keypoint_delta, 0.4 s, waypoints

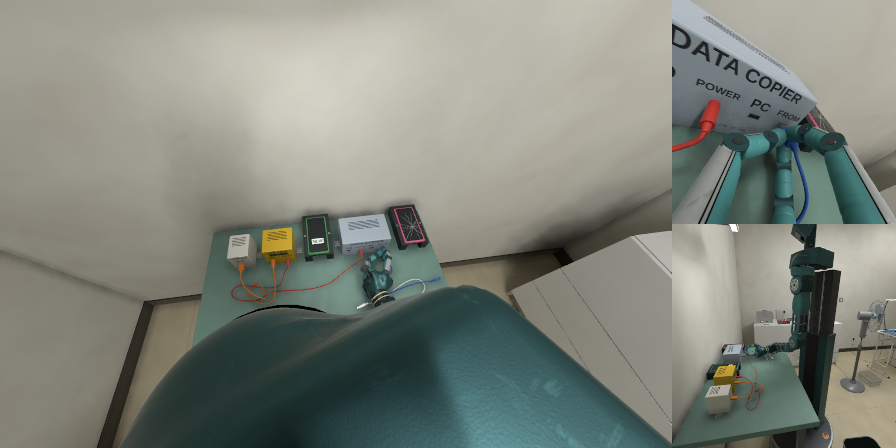R 168 739 352, 27 12 96, 96 -9 -26, 2, tips 0 -5 150, 9 5 152, -10 6 151. Base. Head -38 57. Camera 783, 0 84 54, 100 0 0

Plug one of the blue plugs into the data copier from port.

R499500507476502508526497494t500521485i468481472m531482474 B500500500
